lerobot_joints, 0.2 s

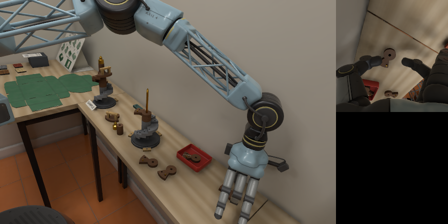R joints 39 69 -41 65 39 61 93, 477 -736 37, -8 -1 -100, -99 -14 8, 48, tips 0 -37 158, 30 122 159, 0 34 160, -30 123 159. Torso joints 524. Camera -22 -760 550, 74 44 -50, 55 -83 9
{"j1.pos": 39.0, "j2.pos": 69.2, "j3.pos": -41.2, "j4.pos": 65.2, "j5.pos": 39.4, "j6.pos": 60.7, "j7.pos": 92.5, "grip.pos": 31, "thumb_x.pos": 0.0, "thumb_y.pos": -36.9, "thumb_z.pos": 158.3, "index_x.pos": 30.3, "index_y.pos": 122.1, "index_z.pos": 159.3, "middle_x.pos": 0.0, "middle_y.pos": 34.4, "middle_z.pos": 160.0, "ring_x.pos": -30.3, "ring_y.pos": 122.5, "ring_z.pos": 159.0, "t1.pos": 524.1}

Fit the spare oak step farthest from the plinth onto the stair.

{"j1.pos": 38.9, "j2.pos": 69.4, "j3.pos": -41.2, "j4.pos": 64.8, "j5.pos": 39.4, "j6.pos": 60.8, "j7.pos": 92.8, "grip.pos": 31, "thumb_x.pos": 0.0, "thumb_y.pos": -37.0, "thumb_z.pos": 158.2, "index_x.pos": 30.3, "index_y.pos": 125.7, "index_z.pos": 155.8, "middle_x.pos": 0.0, "middle_y.pos": 34.0, "middle_z.pos": 160.5, "ring_x.pos": -30.3, "ring_y.pos": 126.1, "ring_z.pos": 155.5, "t1.pos": 524.0}
